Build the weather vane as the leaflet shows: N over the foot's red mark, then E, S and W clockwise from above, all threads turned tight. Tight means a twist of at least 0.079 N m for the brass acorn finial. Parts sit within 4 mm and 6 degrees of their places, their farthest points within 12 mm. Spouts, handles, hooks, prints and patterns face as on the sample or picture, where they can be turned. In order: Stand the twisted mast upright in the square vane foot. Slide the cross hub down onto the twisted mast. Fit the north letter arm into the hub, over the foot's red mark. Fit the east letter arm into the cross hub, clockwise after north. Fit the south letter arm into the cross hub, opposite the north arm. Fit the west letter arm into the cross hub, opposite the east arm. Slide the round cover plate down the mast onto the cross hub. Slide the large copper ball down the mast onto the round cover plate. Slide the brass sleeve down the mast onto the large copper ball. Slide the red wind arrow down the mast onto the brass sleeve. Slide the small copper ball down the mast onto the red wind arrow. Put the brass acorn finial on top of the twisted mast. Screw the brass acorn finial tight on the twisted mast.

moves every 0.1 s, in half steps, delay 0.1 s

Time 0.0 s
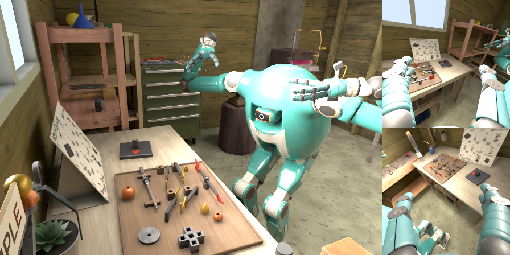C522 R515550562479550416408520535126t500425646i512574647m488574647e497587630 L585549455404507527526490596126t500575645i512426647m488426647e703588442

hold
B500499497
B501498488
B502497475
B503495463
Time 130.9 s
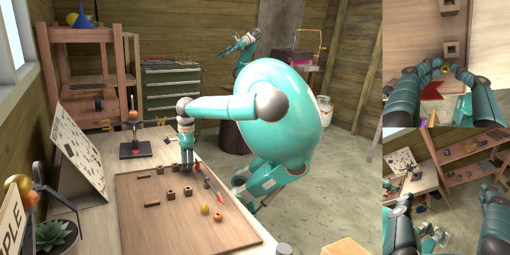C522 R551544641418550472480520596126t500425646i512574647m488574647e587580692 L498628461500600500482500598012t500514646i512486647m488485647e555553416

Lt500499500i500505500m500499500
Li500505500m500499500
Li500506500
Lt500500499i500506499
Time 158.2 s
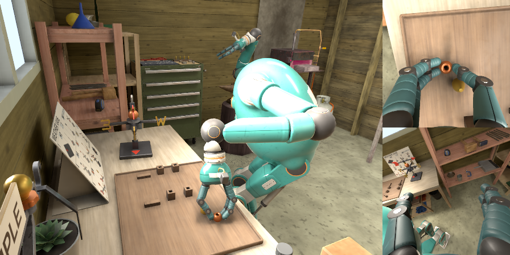C522 R551544641418550472480520596126t500425646i512574647m488574647e587580692 L520627396506594466402500483021t500520646i512483647m488482647e591567419

Li500505500
Lt500499500i500505500
Li500505500
Li500501500m500501500
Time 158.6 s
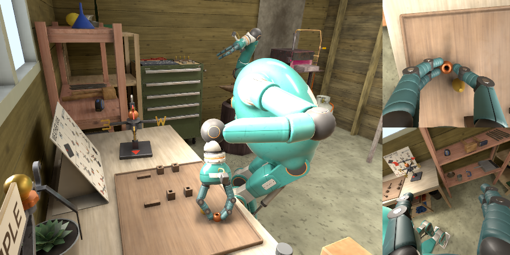C522 R551544641418550472480520596126t500425646i512574647m488574647e587580692 L520627396506594466402500483019t500521646i512487647m488482647e591567419

Lt500495498i500502498m500503499
Lt500493498i500503498m500504499
Li500504498m500504499
Lt500493498i500506498m500505499
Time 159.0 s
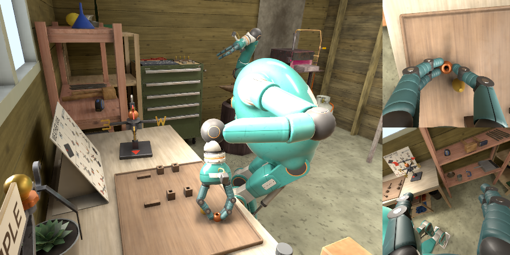C522 R551544641418550472480520596126t500425646i512574647m488574647e587580692 L520627396506594466402500483017t500519645i512487646m488483646e591567419

hold
hold
L500482500
L498464502m500505498
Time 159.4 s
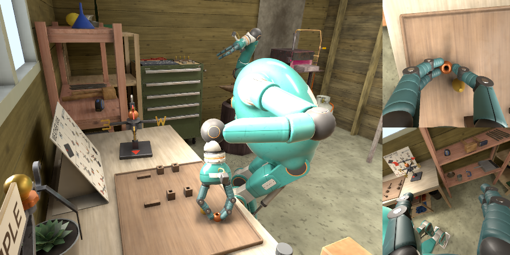C522 R551544641418550472480520596126t500425646i512574647m488574647e587580692 L520626396506594466402500483017t500519645i512487646m488483647e592566419

L497450508498504504500
L490440517499510510500
L477430533498518516500
L465428552496526521500t500493497i500506498m500505498
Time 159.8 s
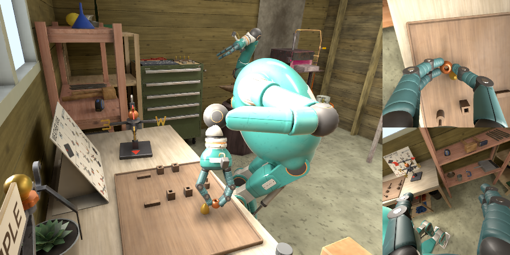C522 R551544641418550472480520596126t500425646i512574647m488574647e587580692 L517613400496593464401492490017t500519645i512487646m488483646e594564420

L457432565494532521500t500492497i500507498m500506498
L450436574494534519500t500491497m500507498
L446442578494536517500
L444444580492538515500
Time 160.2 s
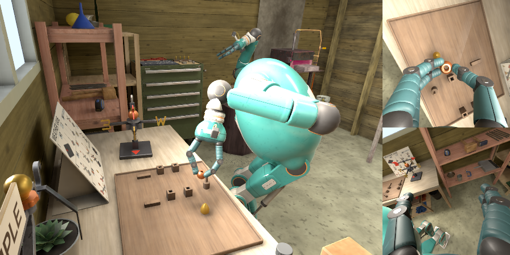C522 R551544641418550472480520596126t500425646i512574647m488574647e587580692 L507599416474589464404478516016t500519645i512488647m488483646e593563419

L443446583491538511500
L441450583491536509500
L439452585489536507500
L439452587488536505500
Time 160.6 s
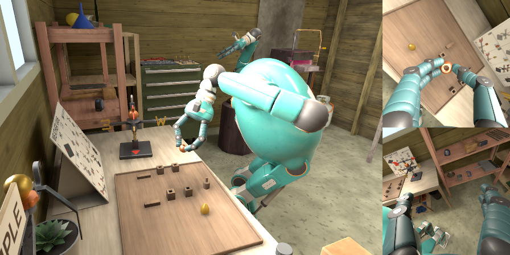C522 R551544641418550472480520596126t500425646i512574647m488574647e587580692 L493587434458584466414474544016t500519645i512488647m488483646e579559416

L437454587490536503500
L437456589490536499500
L435456589488534497500
L435458589487534495500
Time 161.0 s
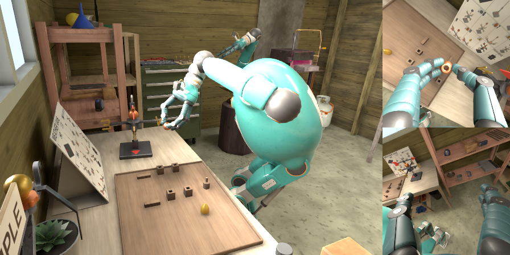C522 R551544641418550472480520596126t500425646i512574647m488574647e587580692 L480577453450582472429479567016t500518645i512488647m488483646e557550416

L435458589489536493500
L435458589491536489500
L435460589493536487500
L435464589492536485500
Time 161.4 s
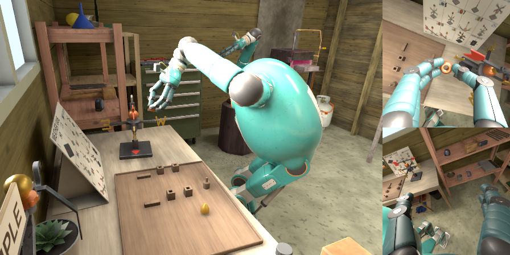C522 R551544641418550472480520596126t500425646i512574647m488574647e588580692 L465568473450584479448490585016t500519645i512488647m488483646e533542425

L437466587494536483500
L439468583496534480500
L447476572500530480500
L458484557502524480500
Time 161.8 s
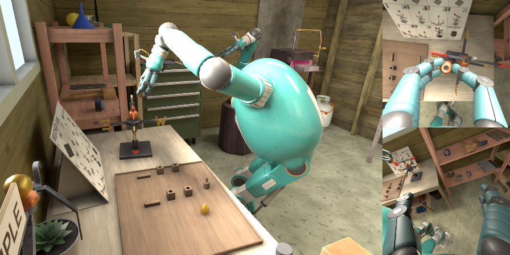C522 R551544641418550472480520596126t500425646i512574647m488574647e588580692 L452562491459590488471499596016t500519645i512488647m488483646e515535439

L472496535502516486500
L486506520503508492500
L495506507502504496500
Lt500493498m500506498
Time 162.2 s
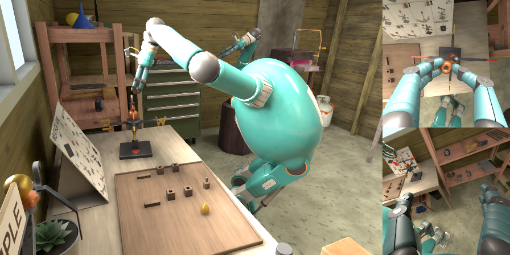C522 R551544641418550472480520596126t500425646i512574647m488574647e587580692 L448562497466594493479500598016t500519645i512488647m488483646e510533445

Lt500495498i500506498m500505498
hold
L500500500t500494498i500505498
L496500504e492504505
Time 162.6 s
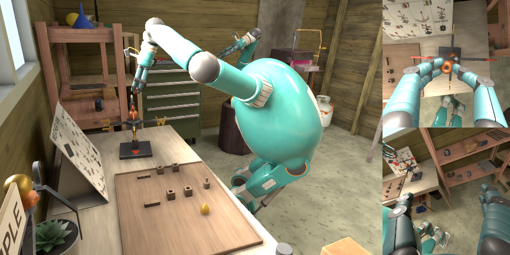C522 R551544641418550472480520596126t500425646i512574647m488574647e587580692 L448562497466594493479500598016t500519645i512488647m488484646e510533445

L491500509e487504511
L481502514500500498500
L476502519500500498500
L480504518500500498500
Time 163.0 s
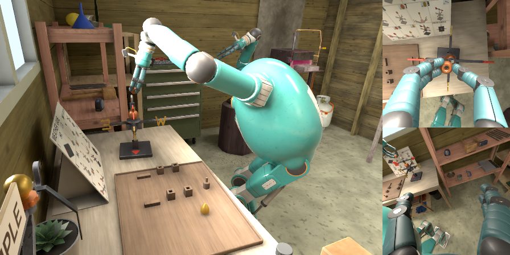C522 R551544641418550472480520596126t500425646i512574647m488574647e587580692 L445562500467594492479500598016t500519645i512488646m488484646e507533449

L485508512
L491508507
L496508502
hold
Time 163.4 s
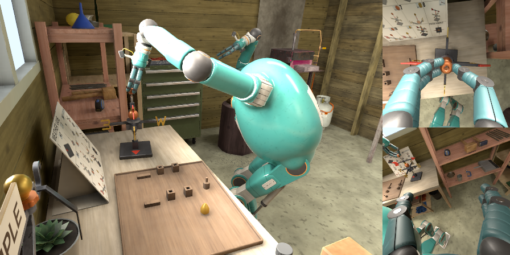C522 R551544641418550472480520596126t500425646i512574647m488574647e587580692 L443564502467594492479501598016t500519645i512488646m488484646e506533450

hold
hold
L500502500
L500506500
L500508500
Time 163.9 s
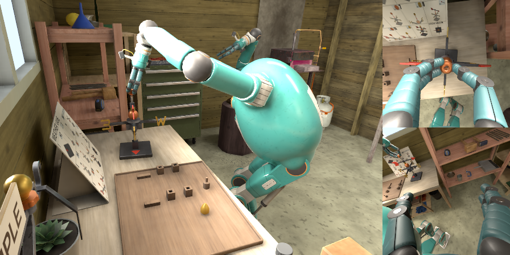C522 R551544641418550472480520596126t500425646i512574647m488574647e587580692 L443565502467594492479501598016t500519645i512488646m488484646e506534450

L500508500
L500510500
L500510500498500500500
L500508500
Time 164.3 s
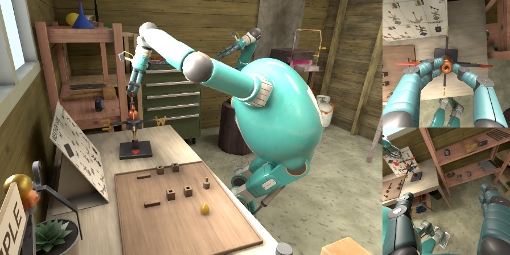C522 R551544641418550472480520596126t500425646i512574647m488574647e587580692 L443567501467594492479501598016t500519645i512488646m488484646e506534450

hold
hold
hold
L500506500
L500512500502500498500
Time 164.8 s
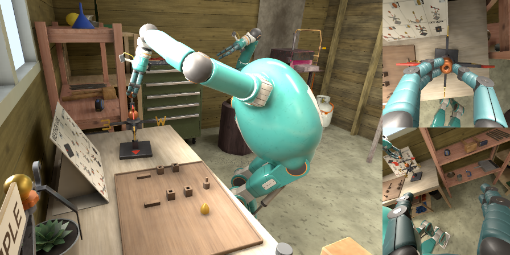C522 R551544641418550472480520596126t500425646i512574647m488574647e587580692 L443568502467594492479501598016t500519645i512488646m488484646e506534450

L500520498
L502524498
L502520500
L500512500
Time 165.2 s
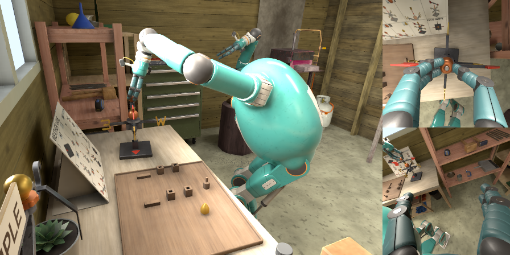C522 R551544641418550472480520596126t500425646i512574647m488574647e587580692 L443572501468594492479501598016t500519645i512488646m488484646e506535449

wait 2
Lt500495498i500504498m500503499
Lt500498500i500501500m500501500
Lt500501500i500499500m500499500
Lt500502500i500498500m500498500
Lt500503500i500497500m500497500
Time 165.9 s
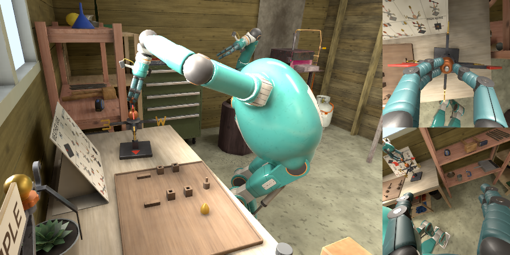C522 R551544641418550472480520596126t500425646i512574647m488574647e587580692 L443573501468594492479501598019t500521646i512487647m488483646e506535448

Lt500504500i500495500m500495500
Lt500506500i500490500m500494500
Lt500502500
Lt500501500
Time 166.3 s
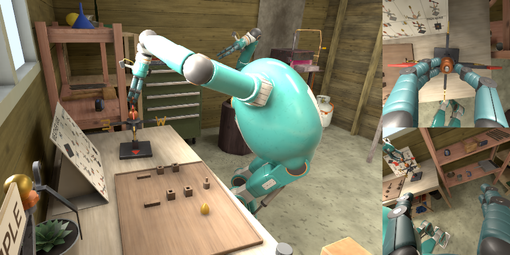C522 R551544641418550472480520596126t500425646i512574647m488574647e587580692 L443573501468594492479501598031t500526646i512479647m488477646e506535448

hold
hold
hold
L500482500i500499500m500499500
L502464500
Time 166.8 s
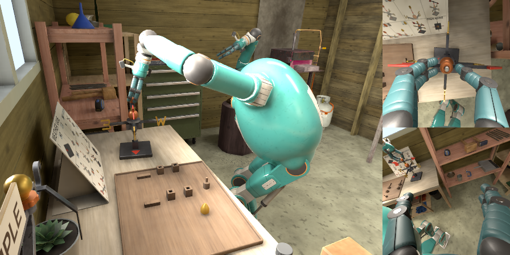C522 R551544641418550472480520596126t500425646i512574647m488574647e587580692 L443573501468594492479501598032t500526646i512476647m488476646e506535449

L507454493497498506500
L516456478493494513500
L537480450492486521500
L556510422493478527500
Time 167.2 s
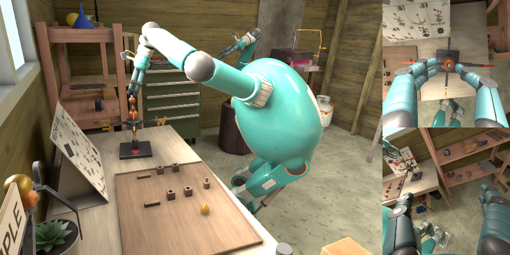C522 R551544641418550472480520596126t500425646i512574647m488574647e587580692 L445563498462592488476502597033t500526646i512476647m488475646e510533445

L566528406497474526500
L570534404501472524500
L570538404504474518500e601536425
L570540402505476513500
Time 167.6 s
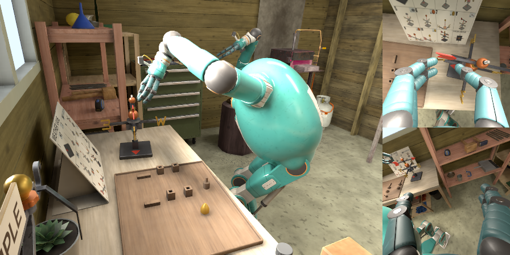C522 R551544641418550472480520596126t500425646i512574647m488574647e587580692 L460569478448583478457497590033t500526646i512475647m488475646e530541426

L570540402509476509500
L568542402513474505500
L566544402514476500500
L566544404516476496500e622548479
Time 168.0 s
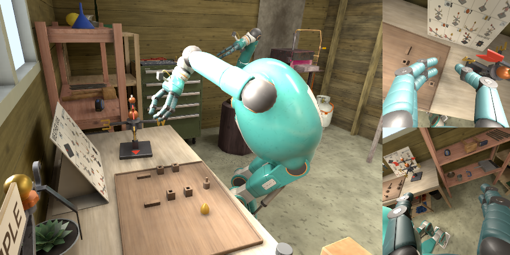C522 R551544641418550472480520596126t500425646i512574647m488574647e587580692 L475579456447581475442487580033t500526646i512475647m488475646e557551416

L568546404517476492500e620544491
L566548404519476490500
L564550405521476486500
L562550407522476482500
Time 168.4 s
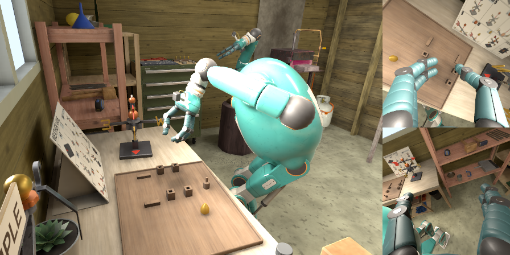C522 R551544641418550472480520596126t500425646i512574647m488574647e587580692 L489589435456587478428480566033t500526646i512475647m488475646e581561416

L561554409522474478500
L559556411521474474500
L555558416521476472500
L552562422521478470500
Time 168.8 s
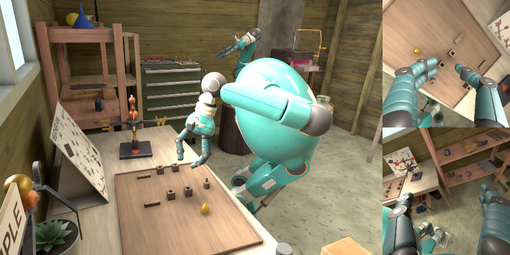C522 R551544641418550472480520596126t500425646i512574647m488574647e587580692 L503601416476596487414485548033t500526646i512475647m488475646e589564418

L540560437519482470500
L527556455515488474500
L515548474508492483500
L507536487503496490500
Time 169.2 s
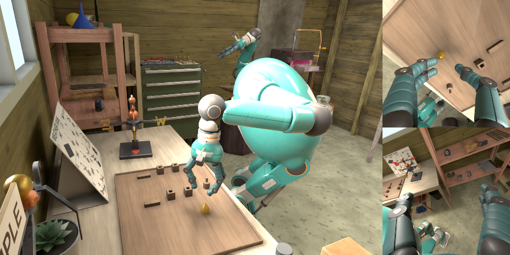C522 R551544641418550472480520596126t500425646i512574647m488574647e587580692 L511614404497600499407497536033t500526646i512475647m488475646e586563417

L502520496
hold
hold
hold
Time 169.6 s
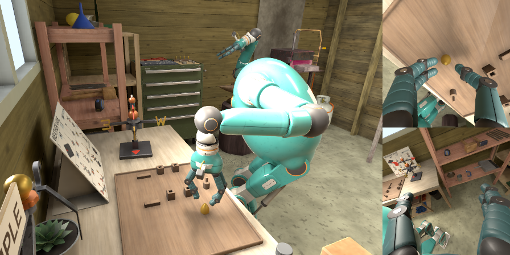C522 R551544641418550472480520596126t500425646i512574647m488574647e587580692 L512618403500600500406500535033t500526646i512475647m488475646e585564417

L500506500
L500514500
L500526500
L498532500
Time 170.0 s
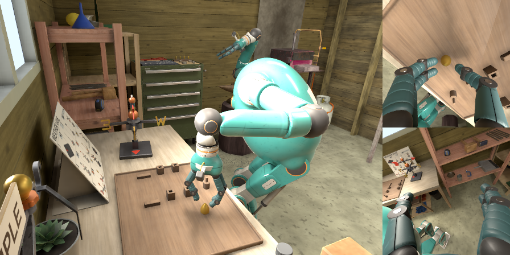C522 R551544641418550472480520596126t500425646i512574647m488574647e587580692 L512621403500600500406500535033t500526646i512475647m488475646e585565417

L498534500
L500530500
L500522500
L500514500
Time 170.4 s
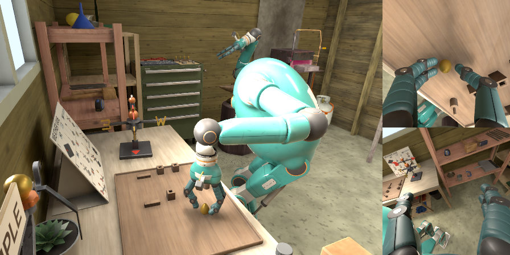C522 R551544641418550472480520596126t500425646i512574647m488574647e587580692 L512627403500600500406500535033t500526646i512475647m488475646e585567417

L500508500
hold
hold
Lt500495500i500504500m500504500
Li500505500
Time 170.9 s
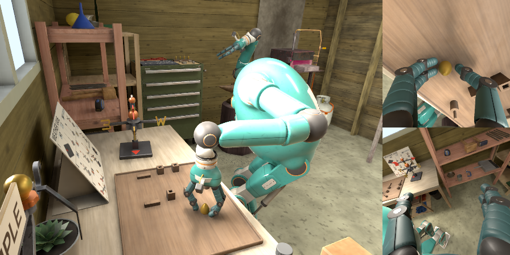C522 R551544641418550472480520596126t500425646i512574647m488574647e587580692 L511628403500600500406500535032t500525646i512476647m488476646e585568417

Lt500495500i500505500m500504500
Lt500495500i500505500m500504500
Lt500495500i500505500m500504500
Lt500495500i500505500m500504500
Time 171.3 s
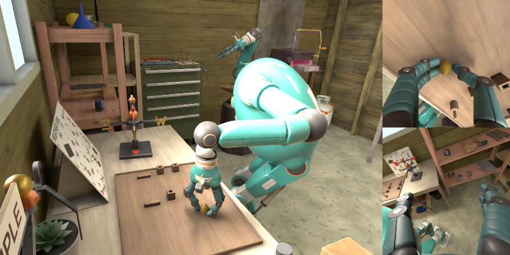C522 R551544641418550472480520596126t500425646i512574647m488574647e587580692 L511628403500600500406500535020t500519646i512482647m488480646e585568417

Lt500499500i500505500m500504500
Lt500495498i500503499m500503499
Lt500487495i500509497m500508497
Lt500479491i500514494m500514495
Lt500478489i500516493m500515494
Lt500479490i500517493m500517494
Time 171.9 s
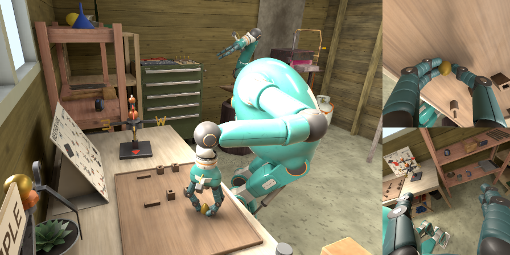C522 R551544641418550472480520596126t500425646i512574647m488574647e587580692 L512628403500600500406500535016t500516645i512484647m488482646e585568417

hold
hold
L500482500
L500462500500498500500
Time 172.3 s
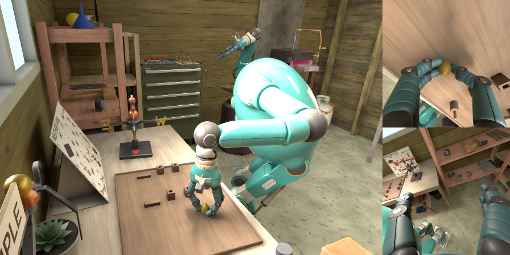C522 R551544641418550472480520596126t500425646i512574647m488574647e587580692 L512628403500600500406500535015t500515645i512484646m488482646e585567417

L497446506498496504500
L490436515495490511500
L479428532492480519500
L469426548493472527500
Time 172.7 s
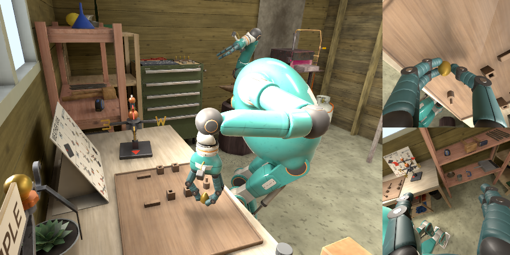C522 R551544641418550472480520596126t500425646i512574647m488574647e587580692 L510616405494600497405495529015t500515645i512484646m488482646e587564418

L458428561493464529500
L453432567495458529500
L449436570499456528500
L447442572503456528500
